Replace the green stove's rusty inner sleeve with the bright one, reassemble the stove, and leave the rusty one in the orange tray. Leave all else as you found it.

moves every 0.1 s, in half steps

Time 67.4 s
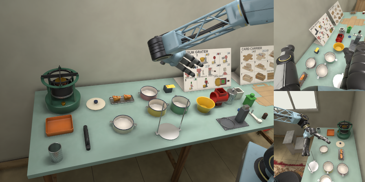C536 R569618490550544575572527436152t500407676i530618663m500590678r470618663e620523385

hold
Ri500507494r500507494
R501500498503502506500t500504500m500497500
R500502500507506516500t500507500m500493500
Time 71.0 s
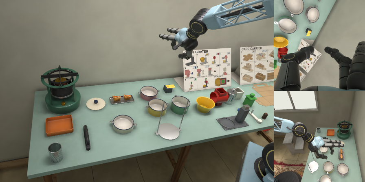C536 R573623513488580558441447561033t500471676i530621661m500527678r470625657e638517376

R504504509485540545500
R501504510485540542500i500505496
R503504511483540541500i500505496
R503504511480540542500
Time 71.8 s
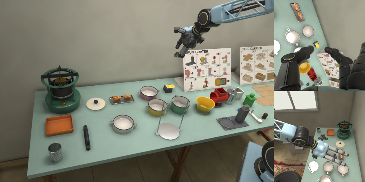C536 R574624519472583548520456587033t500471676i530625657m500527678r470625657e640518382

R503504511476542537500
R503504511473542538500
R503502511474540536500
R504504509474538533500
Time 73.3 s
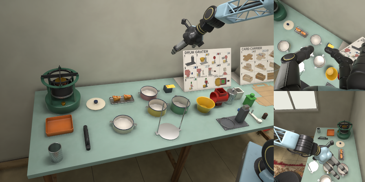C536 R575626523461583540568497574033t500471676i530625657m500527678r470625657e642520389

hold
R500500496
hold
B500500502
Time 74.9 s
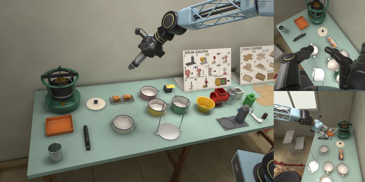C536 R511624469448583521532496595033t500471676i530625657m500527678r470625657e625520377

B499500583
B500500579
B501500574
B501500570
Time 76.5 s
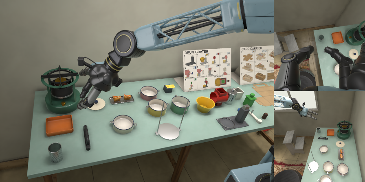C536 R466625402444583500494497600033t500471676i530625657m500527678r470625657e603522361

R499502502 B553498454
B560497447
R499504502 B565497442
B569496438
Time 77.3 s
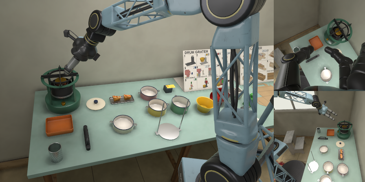C536 R442627458447583517527497596033t500471676i530625657m500527678r470625657e559522372

B567496442
B563496444
R509472449 B556497452
R510482476 B547498459
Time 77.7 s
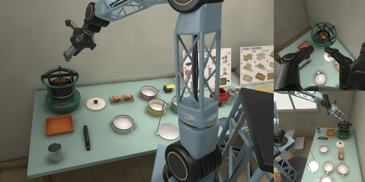C536 R437625481450583526541496591033t500471676i530625657m500527678r470625657e543520376

B539498466
R520520560495502501500 B530498474
B520499483
R512510519
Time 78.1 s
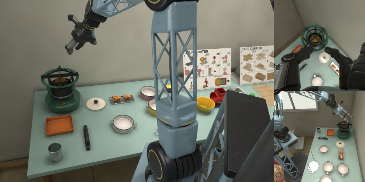C536 R438627502453583529549498587033t500471676i530625657m500527678r470625657e532522388

hold
hold
hold
hold
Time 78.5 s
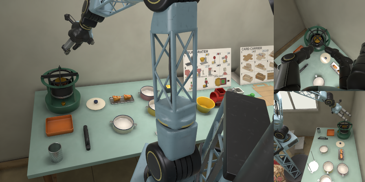C536 R434624494452583531548495587033t500471676i530625657m500527678r470625657e532521386

hold
hold
hold
hold
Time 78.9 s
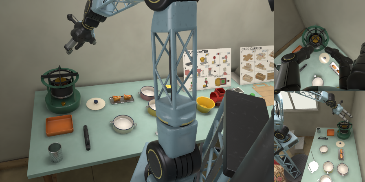C536 R436625497452583530549496587033t500471676i530625657m500527678r470625657e532521387

hold
hold
R487512499501500498500
R473530510500500496500
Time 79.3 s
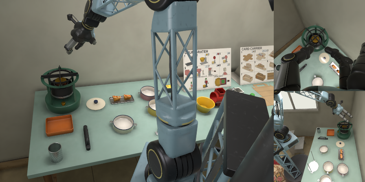C536 R436626498453583530549496587033t500471676i530625657m500527678r470625657e532521388

R450552517497500494500
R436564518496502491500
R430574521497502489500
R427578522499502490500
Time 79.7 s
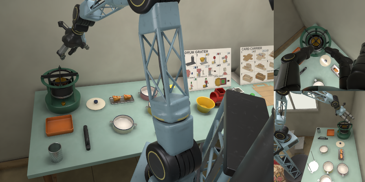C536 R423638502458587528549496587033t500471676i530625657m500527678r470625657e520528398

R435580520499502490500
R447580515498502492500
R468568507499502495500
R489550503
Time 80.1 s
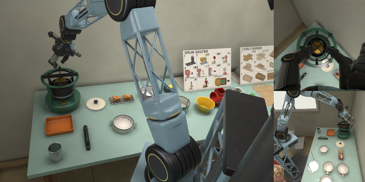C536 R412654505464590526550494587033t500471676i530625657m500527678r470625657e506537407

R503524499
hold
R503500499500500500500
hold
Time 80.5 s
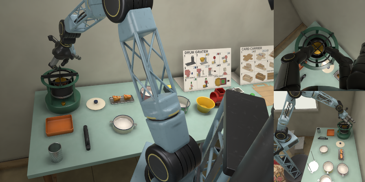C536 R412657506465590527550494586033t500471676i530625657m500527678r470625657e505537408

R503500499
hold
hold
R504502500
hold
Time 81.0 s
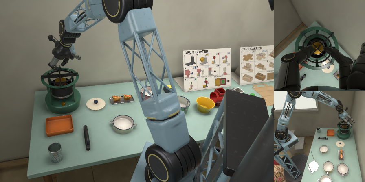C536 R412657506465590527550494586033t500471676i530625657m500527678r470625657e505538408

hold
hold
R501518498
R499536497
R499548497
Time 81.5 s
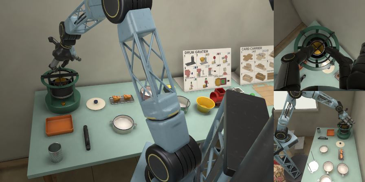C536 R412661506465590527550494586033t500471676i530625657m500527678r470625657e504539409

R500546496t500502500m500497500
R502540497t500505500m500494500
R501532498
R503520499t500505500m500494500
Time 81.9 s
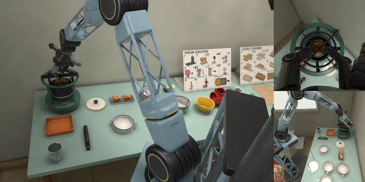C536 R411669505465590527550494586025t500474676i530625657m500523678r470625657e502541412

Rt500505500m500494500
Rt500505500m500494500
Rt500505500m500494500
Rt500505500m500494500
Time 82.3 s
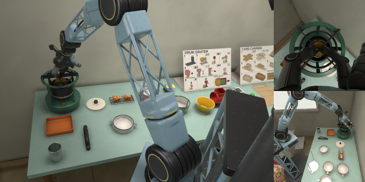C536 R412670505465590527550494586013t500479676i530625657m500516679r470625657e502541412

Rt500502499i500499501m500495498r500499501
Rt500506497i500494505m500489495r500495505
Rt500506497i500493506m500488494r500493506
Rt500508497i500492506m500488495r500492507
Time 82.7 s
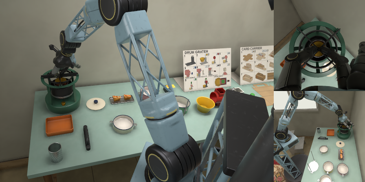C536 R412670505465590527550494586010t500481675i530619661m500514678r470618663e502542412

Ri500492506r500490508
Ri500492506r500493505
Ri500492505r500494504
Ri500492505
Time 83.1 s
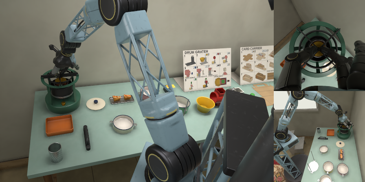C536 R412670505465590527550494586010t500481675i530609668m500514678r470609669e502542412

Ri500492505r500496503
Ri500492505r500495503
Ri500492505r500496502
R503498499i500493504r500499500
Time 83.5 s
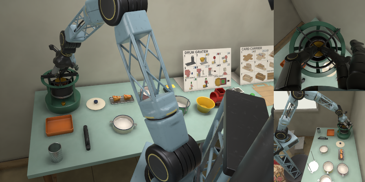C536 R412670505465590527550494586010t500481675i530600674m500514678r470604672e502542412

Rr500498501
Rr500495502
hold
Rr500496502
Rr500495502
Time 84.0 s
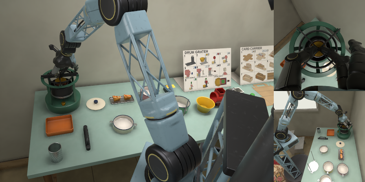C536 R412670505465590527550494586010t500481675i530597676m500514678r470599674e502542412

R501492498
R501484498
R503470499
R503458499
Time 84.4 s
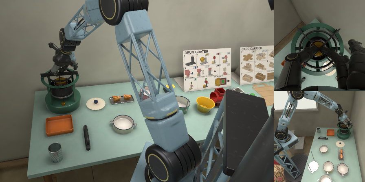C536 R411666505465590527550494586010t500481675i530597676m500514678r470595676e502541411

R503454499t500509497m500486494
R504458498t500510496m500484493
R504472498t500512496m500481492
Rt500513495m500479491
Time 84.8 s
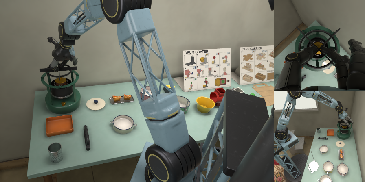C536 R411659505465590527550494586009t500482675i530597676m500514678r470595676e504538408

Rt500515494m500477489
Rm500476488
hold
R511498504500502500500
R526496515500506500500
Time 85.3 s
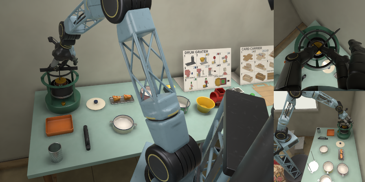C536 R412659506465590527551494586008t500482675i530597676m500514678r470595676e504538408

R547494530498510499500
R567492544498516499500e498512520
R580492554498520499500e500512521
R588494559499524497500e498512520
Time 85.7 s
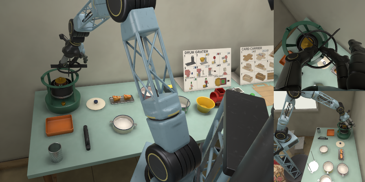C536 R426658515469590530561494579008t500482675i530597676m500514678r470595676e507537409

R591498558499526497500e493514519
R591502558499526497500e490516522
R591514558499526497500e483520525
R586526555499528497500
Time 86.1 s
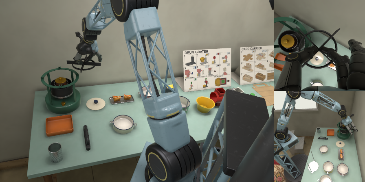C536 R444659527477591534574494567008t500482675i530597676m500514678r470595676e510538412

R578550545501530498500
R563572535501530498500
R547592523501528498500
R531600518503526499500
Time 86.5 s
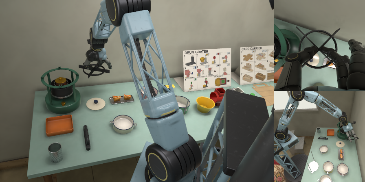C536 R456675534485591538586493551008t500482675i530597676m500514678r470595676e505543417

R522604513503524499500
R518606513503524499500
R512606516504524500500
R506606522504522500500
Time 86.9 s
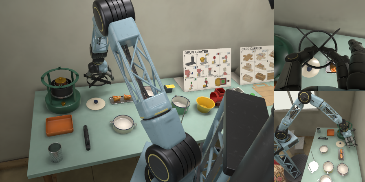C536 R459696538492591542593492535008t500482675i530597676m500514678r470595676e494554423

R503598523504520500500
R501590522503518499500
R499574513504514500500
R498558503
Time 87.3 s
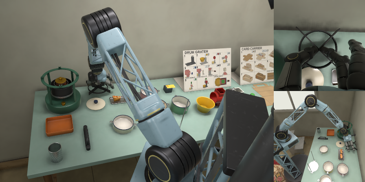C536 R459714542497590544597491524008t500482675i530597676m500514678r470595676e484568429

R500542500
R501530498
R504522498
hold
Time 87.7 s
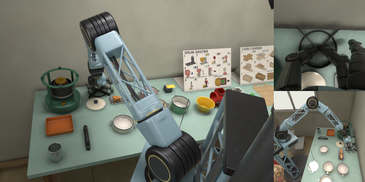C536 R459720542497589545597491524008t500482675i530597676m500514678r470595676e482572432

hold
R501498498
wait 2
Rt500511496m500481492
Rt500504499m500493498
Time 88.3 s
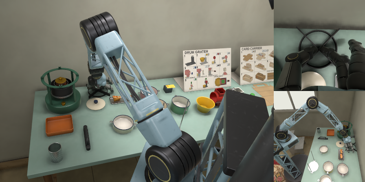C536 R459720542497589545597491524009t500482675i530597676m500514678r470595676e481572432

Rt500499500m500501500
R503498499
Rm500501499
R503496499t500499499
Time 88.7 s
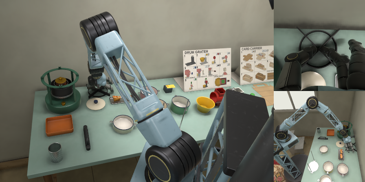C536 R459719542497589545597491524013t500480676i530597676m500516678r470595676e482572432

R503484499t500497499m500502499
R503468499t500493500i500509495m500508500r500510495
R503450499t500489500i500516490m500512500r500519489
R503440499t500492500i500516490m500509500r500520488
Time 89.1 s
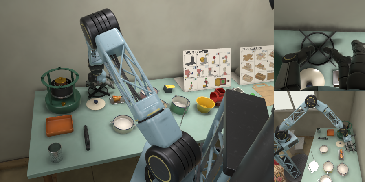C536 R459712542497589545597491524029t500472675i530607670m500525678r470608669e482569429

R504446498t500497500i500516489r500518488
R503460499i500513490r500511492
R503480499i500510492r500507494e492506498
Rr500504497e491512504
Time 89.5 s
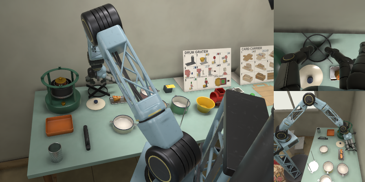C536 R459704542497589545597491524033t500471675i530623658m500527678r470622659e484564426

hold
hold
hold
hold
Rt500497502i500499501m500503501r500499501
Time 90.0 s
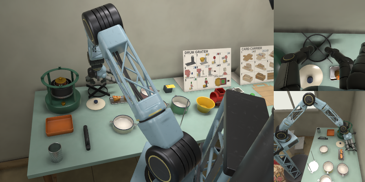C536 R459705542497589545597491524033t500471675i530624657m500527678r470624657e485563426

Rt500483506i500491507m500518505r500491507
Rt500459506i500479515m500537505r500480514
Rt500444500i500471518m500553500r500472518
Ri500475513m500541496r500475513
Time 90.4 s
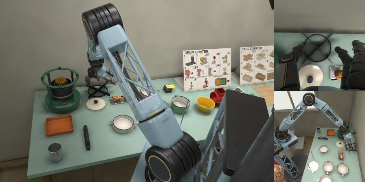C536 R459705542497589544597491524121t500428682i530601674m500572683r470602673e485563426

Ri500485507m500525495r500484508
Rt500485495m500512497
hold
Rt500495498m500503499
